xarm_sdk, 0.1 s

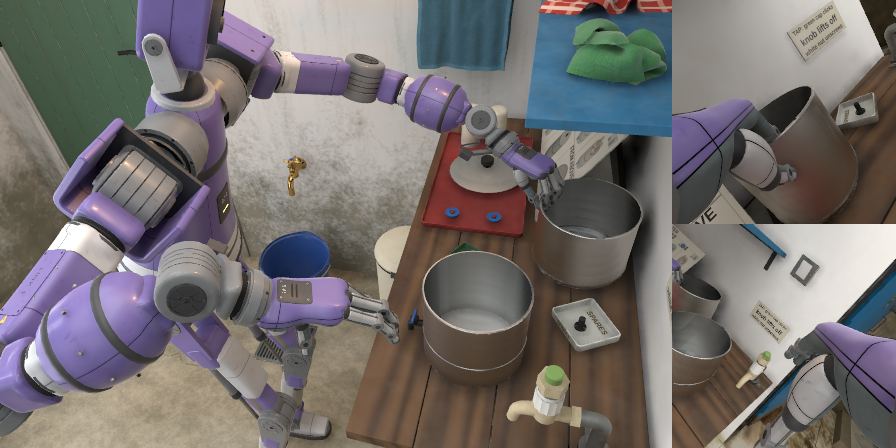R 379 -321 349, 29 10 -95, 90 30 31, 96, tips 15 -12 123, 21 106 124, 4 106 125, -13 107 122. L 656 244 120, 34 -21 -92, -78 48 -40, 0, tips 15 -39 124, 21 -54 125, 4 -52 125, -13 -55 122. Base. Camera 538 -721 921, -26 70 -66, 96 25 -12
right.set_servo_cartesian([378.9, -320.5, 349.5, 162.0, 0.0, 108.6])
right.set_gripper_position(850)
right.move_thumb(14.9, -12.0, 123.1)
right.move_index(21.1, 105.7, 124.2)
right.move_middle(4.0, 106.3, 125.3)
right.move_ring(-12.5, 106.7, 121.6)
left.set_servo_cartesian([655.8, 244.3, 120.3, -156.5, 0.2, -121.4])
left.set_gripper_position(0)
left.move_thumb(15.2, -39.0, 124.4)
left.move_index(21.0, -54.0, 125.3)
left.move_middle(3.9, -52.1, 125.2)
left.move_ring(-12.8, -55.3, 121.8)
base.move(0.0, 0.0, 0.0)

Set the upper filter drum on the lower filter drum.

right.set_servo_cartesian([378.9, -320.5, 349.8, 162.0, 0.0, 108.6])
left.set_servo_cartesian([655.4, 244.5, 119.9, -155.9, 0.2, -121.3])
left.move_thumb(20.8, -79.1, 102.4)
left.move_index(19.0, -34.1, 114.9)
left.move_middle(4.9, -40.1, 119.2)
left.move_ring(-11.7, -49.5, 119.2)
base.move(-0.2, 0.0, 0.0)
